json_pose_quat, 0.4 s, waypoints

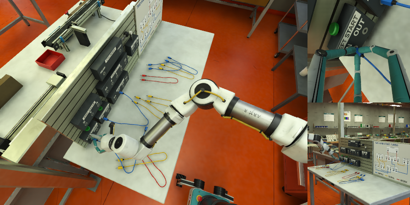R 818 -122 87, 73 -5 -68, -68 5 -73, 8, tips 0 -14 200, 9 1 196, -9 1 196. Base. Camera 465 0 899, 14 -47 -87, -95 -31 2
{"arm": {"position": [0.818, -0.122, 0.087], "rotation": [0.271, -0.626, 0.671, -0.290], "gripper": 0.008, "thumb": [0.000, -0.014, 0.200], "index": [0.009, 0.001, 0.196], "middle": [-0.009, 0.001, 0.196]}, "base": [0.000, 0.000, 0.000]}

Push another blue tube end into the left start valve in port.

{"arm": {"position": [0.817, -0.123, 0.084], "rotation": [0.361, -0.582, 0.622, -0.380], "gripper": 0.012, "thumb": [0.000, -0.017, 0.200], "index": [0.010, 0.001, 0.196], "middle": [-0.010, 0.001, 0.196]}}
